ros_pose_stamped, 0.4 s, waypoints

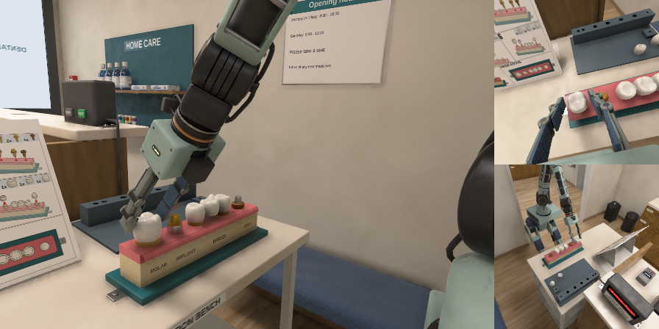R 514 -29 125, 58 -7 -81, -12 -99 0, 56. Camera 130 314 315, 49 -85 -20, -86 -50 4
pose: {position: {x: 0.5144, y: -0.0292, z: 0.1254}, orientation: {x: 0.949, y: -0.057, z: 0.309, w: 0.018}}
gripper: {position: 0.0556}

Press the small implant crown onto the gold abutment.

pose: {position: {x: 0.5264, y: -0.0608, z: 0.1801}, orientation: {x: 0.947, y: -0.028, z: 0.319, w: 0.011}}
